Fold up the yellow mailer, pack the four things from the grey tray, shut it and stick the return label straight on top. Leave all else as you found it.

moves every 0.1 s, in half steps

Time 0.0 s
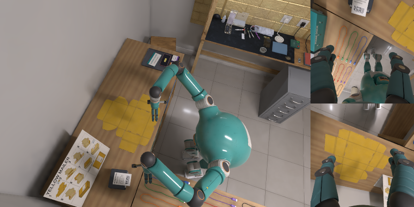C562 R510811402500600501507501400126t500425646i512574647m488574647e548771464 L502799303500600500492500600126t500575645i512426647m488426647e559767263

hold
R500494500e494504501 L500494500e492506497
R502478501e487504501 L502478501e483510494
R502460501499500502500e486494500 L503460499499500502500e479502496
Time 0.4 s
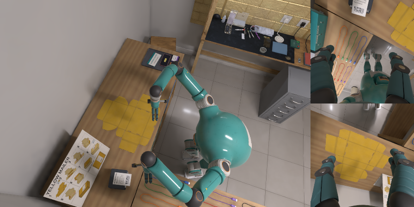C562 R510808402500600500507500400126t500425646i512574647m488574647e546772464 L502796303500600500493499600126t500575645i512426647m488426647e557768263

R502448501e486484496 L503448499e480492502
R502442501e486478492 L502442501e489476507
R500446500502500501500e489474491 L500446500e499460509
R500456500e493472493 L500456500500500500500e505456508
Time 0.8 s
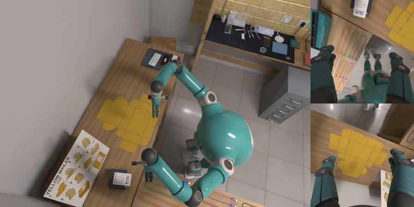C562 R510796402499600501507501400126t500425646i512574647m488574647e544767463 L502783303499600500493500600126t500575645i512426647m488426647e555763264

R498472499501500498500e495478497 L498472499e505464503
R496490500e492492497 L496492500501500498500e503478499
R496502500499500497500e493504500 L494504501
R497506501e496506500 L497506501
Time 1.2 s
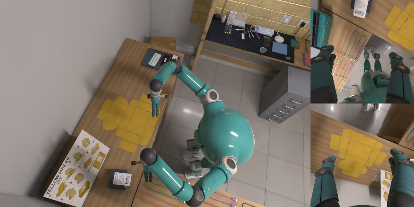C562 R510794402501600500507500400126t500425646i512574647m488574647e542765462 L501782303500600501493499600126t500575645i512426647m488426647e555758264

Re501504503
hold
L502496501500500500500
hold
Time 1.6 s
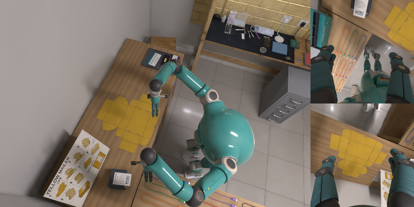C562 R510794402500600500507500400126t500425646i512574647m488574647e542765462 L502782303500600501493499600126t500575645i512426647m488426647e555758264

L501502503503498499500
L500504507506496499500
L501506513508494498500
L502508520514492497500
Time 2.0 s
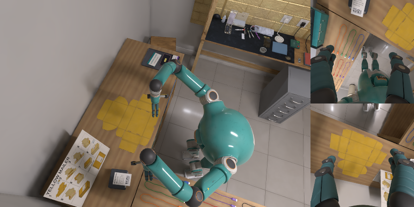C562 R510794402501600500507500400126t500425646i512574647m488574647e542765462 L502783306501600505489495599126t500575645i512426647m488426647e555759264

L503510525518488494500
L504510531520486494500e504508490
L506510536526482493500e505504489
L510508541528480489500e503510488
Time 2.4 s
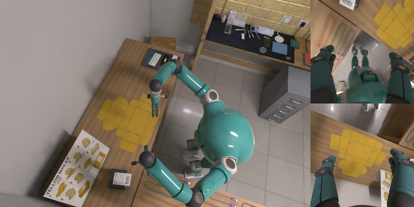C562 R510794402500600500507500400126t500425646i512574647m488574647e542765462 L503785313505597522477479595126t500575645i512426647m488426647e555760262

L510508544531476484500e504512486
L511504550535472482500
L511496554538468477500
L513490555541466472500
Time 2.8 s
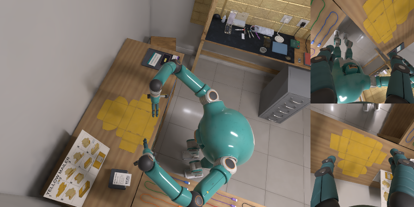C562 R510794402500600500507500400126t500425646i512574647m488574647e542765462 L506785325512587548453462580126t500575645i512426647m488426647e556763259

L513484555543464465500e507516481
L511476554543460458500e510514480
L510464551545458450500e508518479
L505456545548456443500e507522478
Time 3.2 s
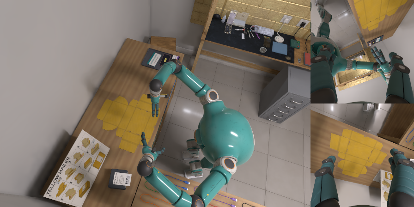C562 R510794402500600500507500400126t500425646i512574647m488574647e542765462 L508779336518566573424461553126t500575645i512426647m488426647e557767255

L497448538547456435500e509522478
L486442529548456426500e508522479
L478436520548456419500e512522477
L466438505551458411500e513526475
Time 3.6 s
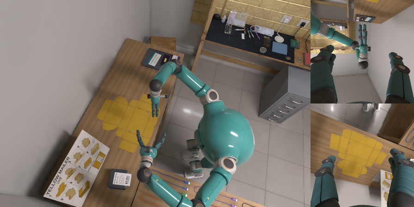C562 R510794402501600500507500400126t500425646i512574647m488574647e542765462 L506766343514527595401499515126t500575645i512426647m488426647e559772250

L456438491552462405500e518520476
L442446476553464396500e515524476
L430454461554468390500e518524476
L420470447558470388500e520524475
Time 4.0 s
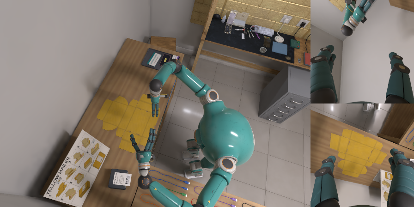C562 R510794402500600500507500400126t500425646i512574647m488574647e542765462 L491752337487482597433574505126t500575645i512426647m488426647e563776245

L413488439559472386500
L413502439551470395500
L419508445541466408500
L427518443537464415500
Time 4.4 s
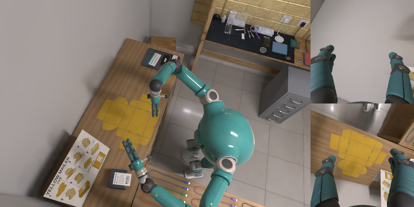C562 R510794402500600500507500400126t500425646i512574647m488574647e542765462 L474752326452473584490596525126t500575645i512426647m488426647e567778241

L434532435539462416500
L445546430542458418500
L458558424544456419500
L473570419544456422500e527480491
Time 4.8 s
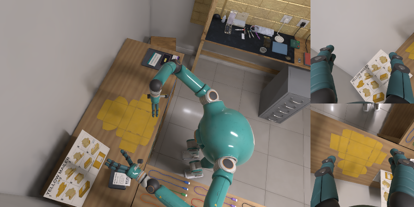C562 R510794402501600500507500400126t500425646i512574647m488574647e542765462 L460764308417496555537570561126t500575645i512426647m488426647e572774239

L488578417545454424500e526480493
L501586418544450429500e527486491
L518592422543448430500e524490492
L532592423541446434500e524490492
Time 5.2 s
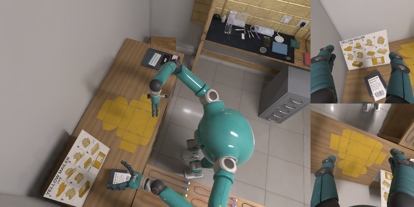C562 R510794402501600500507500400126t500425646i512574647m488574647e542765462 L460781292408526530537529588126t500575645i512426647m488426647e578771237

L531590435526450439500
L521586452506462445500
L517580468493474446500
L526574476489480446500
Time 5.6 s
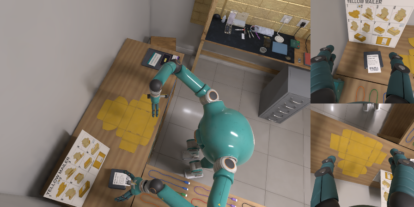C562 R510794402500600500507500400126t500425646i512574647m488574647e542765462 L466801281421561508517509598126t500575645i512426647m488426647e577769238

L537566486489484446500
L546556491491488447500
L540548497493492451500
L522544507498496458500e457506527
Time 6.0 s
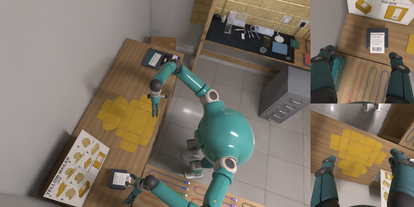C562 R510794402500600500507500400126t500425646i512574647m488574647e542765462 L476815278453588496512510599126t500575645i512426647m488426647e570768243

R500500500 L505546515503500462500e450518530
L500544519505502465500e448526531
L503540521506502468500
L507536523506504471500
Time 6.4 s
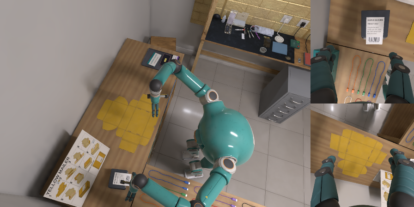C562 R510794402500600500507500400126t500425646i512574647m488574647e542766462 L477825282476597500515503599126t500575645i512426647m488426647e560772249

L508534524508504472500
L508530524510504476500
L510524522508506479500e475524517
L509520520508506484500
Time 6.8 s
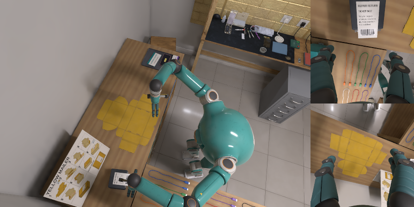C562 R510794402500600500507500400126t500425646i512574647m488574647e542765462 L480831288493600507519494598126t500575645i512426647m488426647e553777254

L508518517507504485500
L505514515506502487500
L504510512505502492500
L505508508503502495500
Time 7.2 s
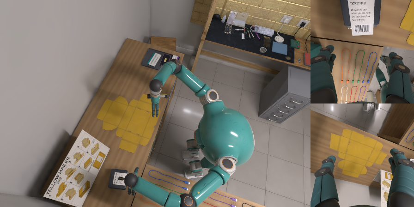C562 R510794402501600500507500400126t500425646i512574647m488574647e542765462 L481833291502599512520488597126t500575645i512426647m488426647e550779257

hold
L500500500
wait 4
R502502497498496499500
R501504494497494498500
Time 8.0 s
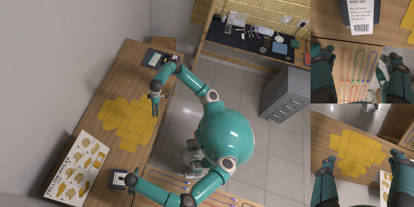C562 R510794402501600500508500400126t500425646i512574647m488574647e542765462 L481834291502599512520488597126t500575645i512426647m488426647e550780257

R501506491495490497500
R503506488492488497500
R505508484492484497500
R506510483490482496500e499504502
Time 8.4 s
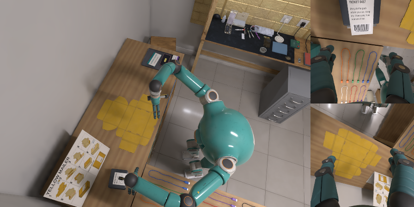C562 R511796399503600495519494402126t500425646i512574647m488574647e542767462 L481834291502599512520488597126t500575645i512426647m488426647e550780257

R507510481489480495500e499504502
R508510479486476496500e500508504
R509512475483474494500e498510503
R508512472482472496500e498510503
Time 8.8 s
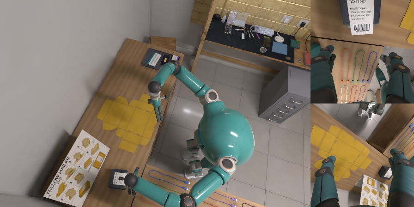C562 R513798393509598485536482408126t500425646i512574647m488574647e541769463 L481834291502599512520488597126t500575645i512426647m488426647e550780257

R512510470479470496500e498508503
R513510468477468495500e497514505
R514508466474468496500e497516505
R513510464472466496500e497516505
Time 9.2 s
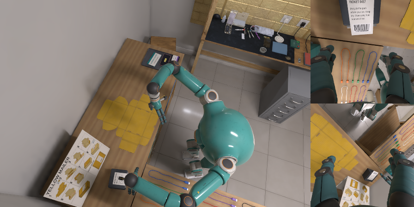C562 R516800386517594470555466424126t500425646i512574647m488574647e541771464 L481834291502599512520488597126t500575645i512426647m488426647e550780257

R514506462469464500500e497516505
R516502463467464500500e497516505
R517502461464466501500e499518509
R514498459460466503500e497522508
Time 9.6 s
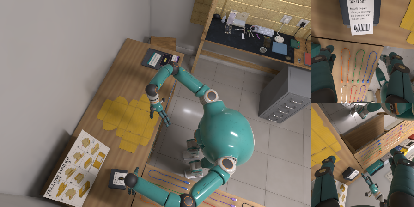C562 R519800377526584453572451451126t500425646i512574647m488574647e540775465 L481834291502599512520488597126t500575645i512426647m488426647e550780257

R514494459459468505500e499520509
R514494459458468507500e497520505
R511488460454470509500e499520509
R508488460453474511500e499524509
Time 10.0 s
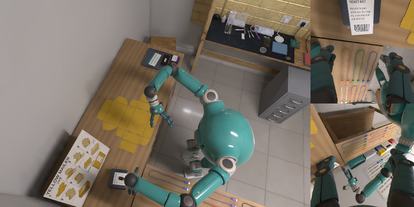C562 R522798367535568436583445487126t500425646i512574647m488574647e540779466 L481834291502599512520488597126t500575645i512426647m488426647e550780257

R504480463451478514500e499526509
R501478465447480517500e501522510
R495476466448484519500e501526510
R490474470448490522500e501528510
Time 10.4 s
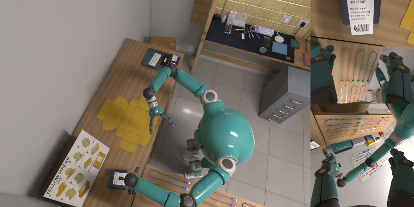C562 R522792359537546419589458517126t500425646i512574647m488574647e539784468 L481833291502599512520488597126t500575645i512426647m488426647e550780257

R486474473448494522500e503526511
R477474476449500525500e504524512
R471474479450506528500e504526512
R465476485451512529500e506526513
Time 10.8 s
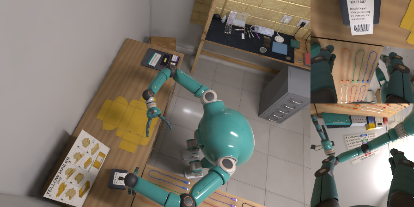C562 R516787354529519406595484526126t500425646i512574647m488574647e540789470 L481834291502599512520488597126t500575645i512426647m488426647e550780257

R459480491456518529500e506530513
R452484494461522532500e508528514
R444492498467528531500e505528510
R440494505471532531500e507526511
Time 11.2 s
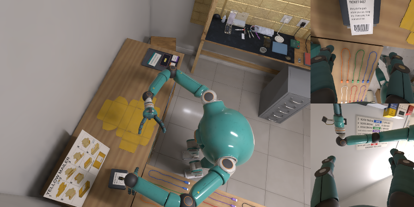C562 R506783353513500401599509513126t500425646i512574647m488574647e541795472 L481834291502599512520488597126t500575645i512426647m488426647e550780257

R436504512476536530500e509528513
R429510515480540528500e510528514
R422514520486546519500e508530510
R416518525488548504500e506534506
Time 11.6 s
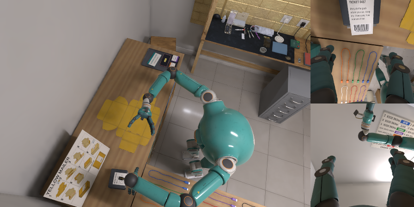C562 R488785357480485403593528477126t500425646i512574647m488574647e543801474 L481834291502599512520488597126t500575645i512426647m488426647e550780257

R418518526485542483500e502534501
R427516523482532465500e498530496
R438516516481522451500
R447520509479516442500
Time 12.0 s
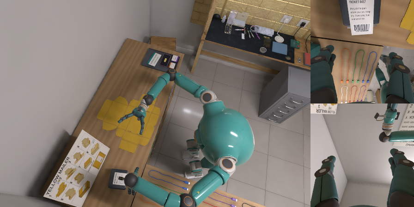C562 R473789362455483412589498455126t500425646i512574647m488574647e542807474 L481834291502599512520488597126t500575645i512426647m488426647e550780257

R456532503475510435500
R465548492470504423500e490544478
R473560479465496410500e489552469
R484566464455488399500
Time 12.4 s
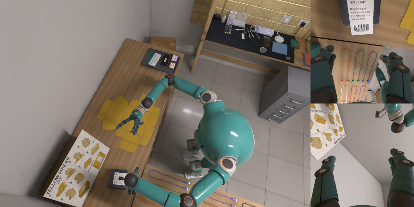C562 R466800359447493415569438462126t500425646i512574647m488574647e540815469 L481834291502599512520488597126t500575645i512426647m488426647e550780257

R496572453447484389500e488570455
R510572447444482382500e494580449
R523570441445478381500e499578445
R531560439448476383500e502570444
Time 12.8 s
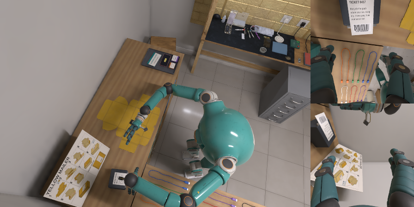C562 R469814348455500411505400498126t500425646i512574647m488574647e539831459 L481833291502599512520488597126t500575645i512426647m488426647e550779257

R543552435457470391500
R556534433483462426500
R554514447519460488500
R540504471545464545500
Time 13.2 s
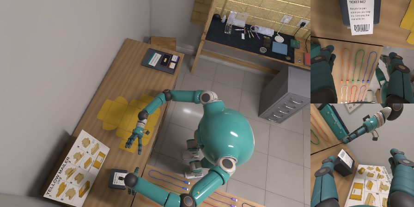C562 R481822334482511402459409497126t500425646i512574647m488574647e537838448 L481834291502599512520488597126t500575645i512426647m488426647e550780257

R520504494554466572500
R509510508556468577500
R502518515553468573500e478448491
R502528520551466565500e481456488
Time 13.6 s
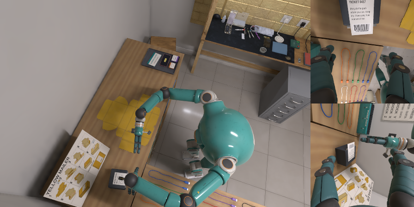C562 R483825336492543410517411457126t500425646i512574647m488574647e531826446 L481834291502599512520488597126t500575645i512426647m488426647e550780257

R500534523549464557500e483460485
R499540528548462549500e486464484
R503544530546460540500e487470483
R503546533543460534500e489474484
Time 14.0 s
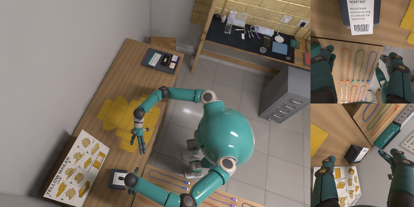C562 R484835343497569428558442443126t500425646i512574647m488574647e528819443 L481834291502599512520488597126t500575645i512426647m488426647e550780257

R503544533540460530500e490478482
R504538535539458524500e491478480
R506536536537458521500e491480480
R504532538534460517500e493482484
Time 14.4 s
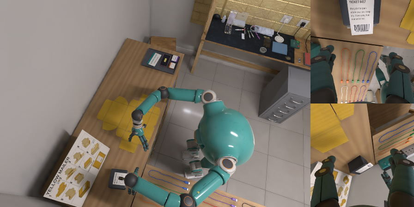C562 R484843351502584446580466451126t500425646i512574647m488574647e526814439 L481834291502599512520488597126t500575645i512426647m488426647e550780257

R504526538532462513500e493484484
R504520538529464511500e493484484
R504518538528466508500e496486488
R503512537526468507500e497486486
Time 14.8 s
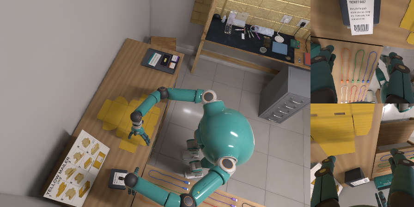C562 R486848361508595470594483472126t500425646i512574647m488574647e525811437 L481834291502599512520488597126t500575645i512426647m488426647e550780257

R502510534523470505500
R503506530520472503500
R504506528519474500500
R502502527519476500500
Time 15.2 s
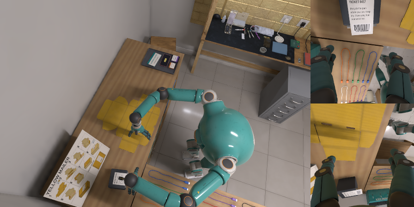C562 R486849368511598486599487490126t500425646i512574647m488574647e525809434 L481834291502599512520488597126t500575645i512426647m488426647e550780257

R503502525516480501500
R502498523513482499500
R502498520511486497500e498500492
R502500515508488498500
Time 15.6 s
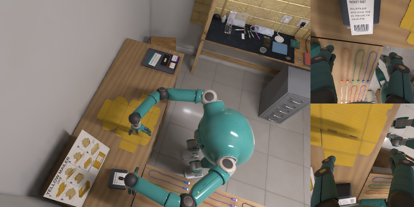C562 R487849373513599496599487501126t500425646i512574647m488574647e524807433 L481834291502599512520488597126t500575645i512426647m488426647e550780257

R503500511507490500500
R499498509507492500500
R501498506
R501500503
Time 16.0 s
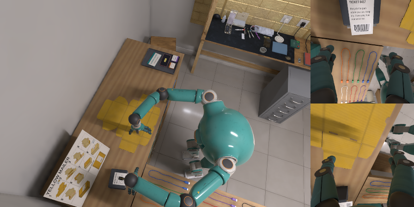C562 R487849375514599501599486505126t500425646i512574647m488574647e524806432 L481834291502599512520488597126t500575645i512426647m488426647e550780257

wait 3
Lt500501499i500499499m500499499
Lt500508496i500492496m500492496
Lt500517489i500482490m500482490
Lt500523483i500476485m500476485
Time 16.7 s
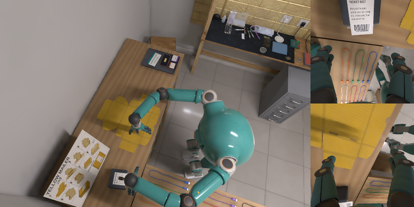C562 R487849375514599501599486505126t500425646i512574647m488574647e524806432 L481834291502599512520488597126t500583641i512419643m488419643e550780257

Lt500520484i500479486m500479486
hold
Lt500505495i500494495
Lm500498498
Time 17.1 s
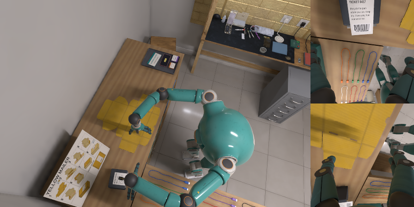C562 R487849375514599501599486505126t500425646i512574647m488574647e524806432 L481834291502599512520488597126t500602626i512398629m488398629e550780257

hold
Rt500499499i500502499m500502499
Rt500492496i500508496m500508496
Rt500482489i500518490m500518490
Rt500477483i500524485m500524485
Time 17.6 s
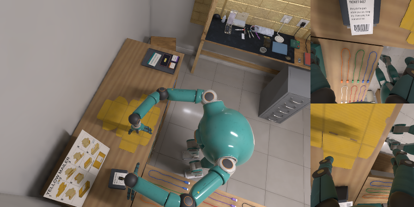C562 R487849375514599501599486505126t500421643i512578645m488578645e524806432 L481834291502599512520488597126t500602626i512398628m488398629e550780257

Rt500480484i500521486m500521486
Rt500489489i500513490m500513490
Rt500495495
hold
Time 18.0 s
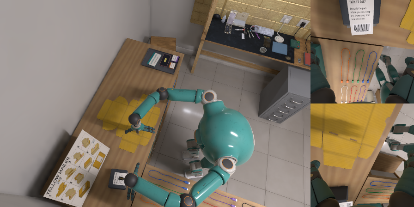C562 R487849375514599501599486505126t500399626i512602629m488602629e524806432 L481834291502599512520488597126t500602626i512397628m488398629e550780257

hold
Rt500507507i500491505m500491505 Lt500493506i500509505m500509505
Rt500512510i500487508m500487508 Lt500488510i500514508m500514508
Rt500512510i500487508m500487508 Lt500488510i500513508m500513508
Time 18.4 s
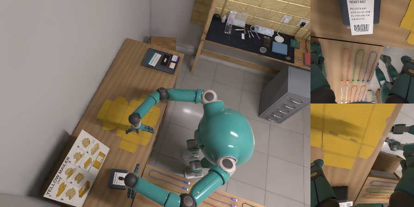C562 R487849375514599501599486505126t500406633i512593634m488593635e524806432 L481834291502599512520488597126t500594632i512408635m488408635e550780257

Rt500513510i500488508m500488508 Lt500489509i500512509m500512509
Rt500512508i500488508m500488508 Lt500489508i500511508m500511508
Rt500513508i500489508m500489508 Lt500489508i500512508m500512508
Rt500512506i500489507m500489507 Lt500488507i500514506m500514506
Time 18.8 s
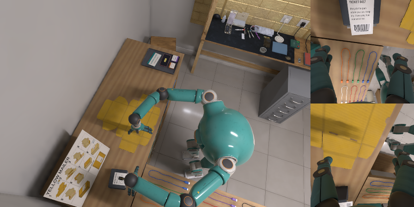C562 R487849375514599501599486505126t500421643i512580644m488580644e524806432 L481834291502599512520488597126t500581642i512421644m488421644e550780257

Rt500509504i500488504m500488504 Lt500489504i500513504m500514504
Rt500507502i500486502m500486502 Lt500490502i500511502m500512502
Rt500505500i500488500m500488500 Li500513500m500512500
Rt500504500i500489500m500489500 Lt500497500i500512500m500512500
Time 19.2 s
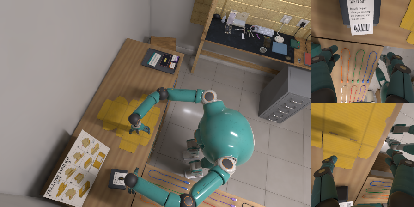C562 R487849375514599501599486505116t500430646i512563647m488563647e524806432 L481834291502599512520488597115t500569646i512438647m488438647e550780257

Rt500505500i500489500m500489500 Lt500496500i500511500m500511500
Rt500510500i500488500m500488500 Lt500490500i500511500m500511500
Rt500510500i500488500m500488500 Lt500490500i500505500m500505500
Rt500509500i500488500m500488500 Lt500490500i500505500m500505500
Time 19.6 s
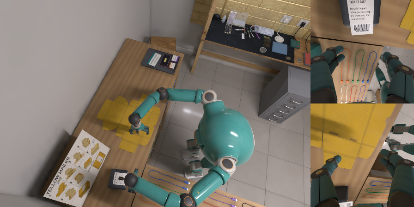C562 R487849375514599501599486505092t500441646i512549647m488549647e524806432 L481834291502599512520488597094t500559646i512448647m488448647e550780257

Rt500508500i500495500m500495500 Lt500491500m500502500
Rt500508500i500495500m500495500 Lt500498500m500502500
Rt500509500 Lt500490501i500511500m500511500
Rt500507500i500499500m500499500 Lt500497499i500501500m500501500
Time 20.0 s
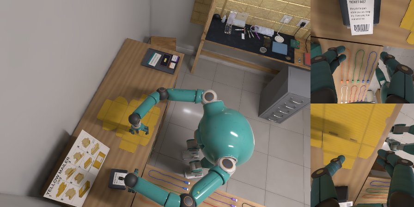C562 R487849375514599501599486505076t500450646i512544647m488544647e524806432 L481834291502599512520488597080t500551647i512455647m488455647e550780257

Rt500506500i500493500m500493500 Lt500496500i500502500m500502500
Rt500500499i500499500m500499500 Lt500501499i500495500m500495500
Rt500503500 Li500497500
Rt500502500
Rt500503500
